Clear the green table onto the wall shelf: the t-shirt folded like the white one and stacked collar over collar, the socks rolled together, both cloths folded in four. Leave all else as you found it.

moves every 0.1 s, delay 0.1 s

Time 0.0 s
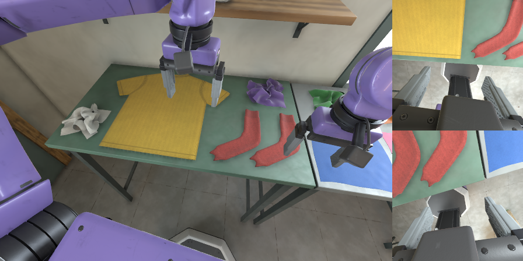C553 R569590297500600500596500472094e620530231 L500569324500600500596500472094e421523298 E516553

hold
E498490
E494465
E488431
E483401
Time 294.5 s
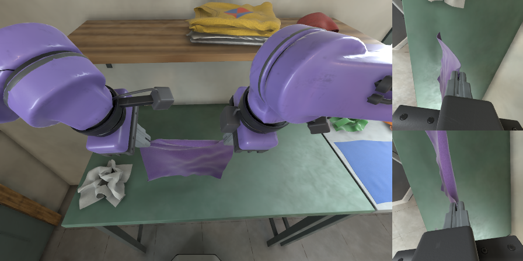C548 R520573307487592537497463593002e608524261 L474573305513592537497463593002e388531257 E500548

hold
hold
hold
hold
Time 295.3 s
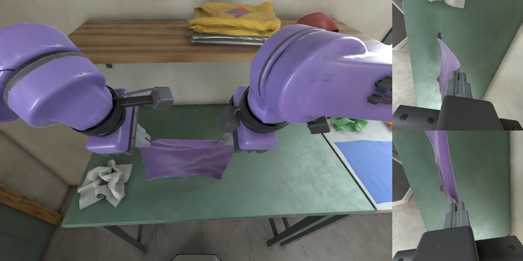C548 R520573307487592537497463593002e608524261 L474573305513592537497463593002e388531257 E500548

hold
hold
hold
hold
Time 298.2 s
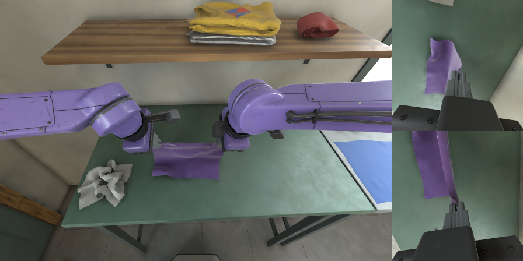C549 R520601327487592536497463593002e604533277 L473600325513592537497463593002e390538270 E500548

R499525527e494514518 L499525527
R499525527 L499525528
R500524527 L499524528
R500521525 L499521525
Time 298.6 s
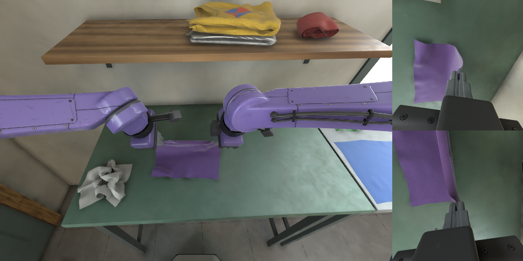C549 R519609335487592536497463593002e601537283 L473608334512592537497463593002e393541275 E500548

R500516521 L499517521
R500510514 L499510514
R500505508
hold
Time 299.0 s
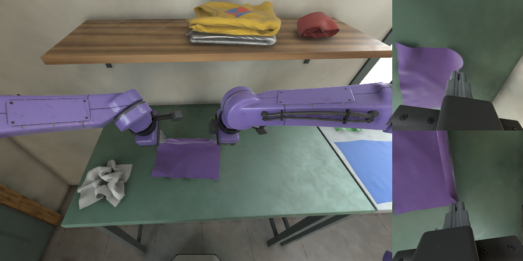C549 R519613340487592536497463593002e600539286 L473613339513592537497463593002e395542278 E500548

hold
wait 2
R499500495498501500500 L499500497498501500500
R498500490495502500500 L498500493495502500500
R497500483492502500500 L497500489492502500500
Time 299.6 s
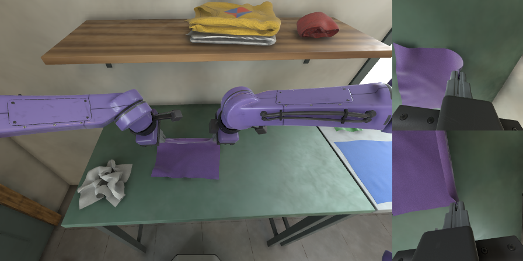C549 R519613340487592536497463593002e599539286 L472613339513592537497464593002e394543278 E500548

R496499479490503500500 L496500486490502500500
R496499476488503500500e498499501 L497501484489503500500
R496500475487503500500 L497501482488503500500
R497501473487503500500 L497501480488503500500
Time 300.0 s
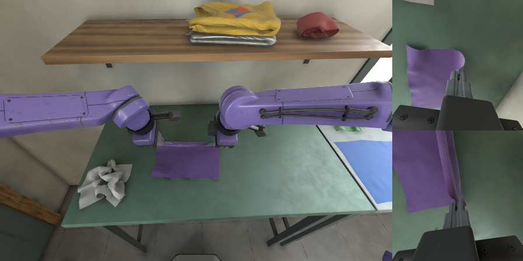C548 R518613334488596527500473596002e599538286 L472613335514595527500473596002e393543278 E500548

R497502472487503500500 L497502478487503500500
R497505469488502500500 L497505475487503500500
R496508467488502500500 L497508473487502501500
R497513469488502500500 L497513474488502501500
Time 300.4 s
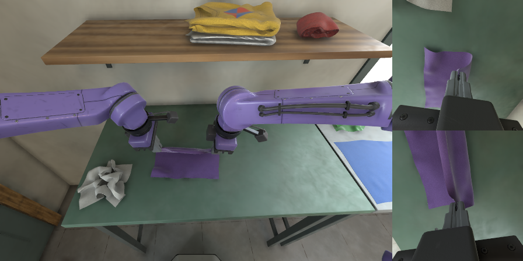C548 R517614325488598514503486599002e598537286 L471614328515598513503486599002e392544277 E500548

R498516473488502500500 L498516478488502501500
R499520482489501501500e500511508 L498519485490502501500
R499523490491501501500e499514510 L499521492491501500500
R500524497493501501500e498515511 L500522497
